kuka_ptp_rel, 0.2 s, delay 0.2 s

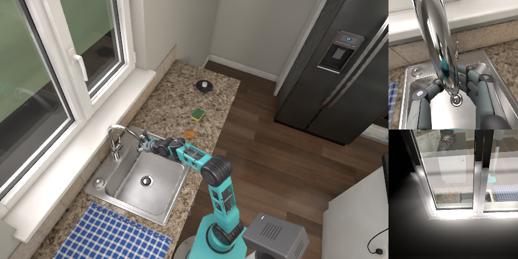R joints 25 19 104 -10 5 83, 597 -207 246, 77 -16 -61, -21 -98 -1, 13, tips 0 -15 122, 19 13 123, 0 13 123, -19 15 123. Camera 182 428 1364, 13 -60 -79, -93 -35 12

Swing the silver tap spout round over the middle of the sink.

GRIP(17.0)
SET_thumb({thumb_x 0.0, thumb_y -1.2, thumb_z 0.0})
SET_index({index_x 0.0, index_y 1.1, index_z 0.0})
SET_middle({middle_x 0.0, middle_y 1.1, middle_z 0.0})
SET_ring({ring_x 0.0, ring_y 1.0, ring_z 1.1})
